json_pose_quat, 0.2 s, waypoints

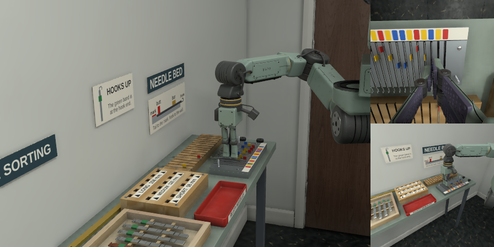R 580 -5 55, 0 0 -100, 2 100 0, 1. Base. Camera 220 1232 523, 37 -89 -28, -93 -37 -3
{"arm": {"position": [0.580, -0.005, 0.055], "rotation": [0.000, -0.009, -1.000, -0.001], "gripper": 0.001}, "base": [0.000, 0.000, 0.000]}

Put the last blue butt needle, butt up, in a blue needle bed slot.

{"arm": {"position": [0.580, -0.005, 0.043], "rotation": [0.000, -0.009, -1.000, -0.002], "gripper": 0.000}}
